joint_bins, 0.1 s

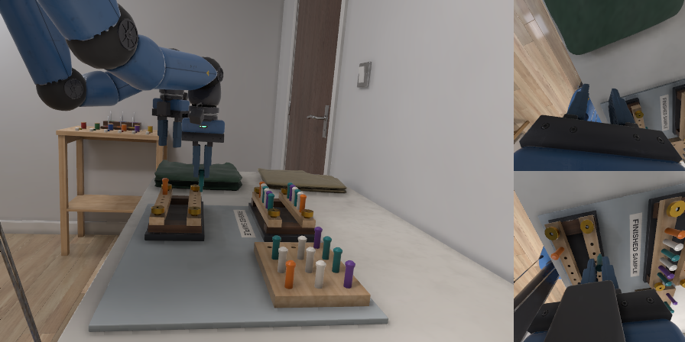R joints -45 39 53 0 -92 -29, 487 189 900, 0 0 -100, 96 -28 0, 14. L joints 29 16 98 0 -113 -166, 464 432 938, 0 0 -100, 68 -73 0, 38. Torso joints 745. Base. Camera 232 -641 1067, 43 89 -18, 90 -42 7

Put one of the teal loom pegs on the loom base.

126 131 122 128 131 130 0 128 128 128 128 128 128 103 128 128 128 128
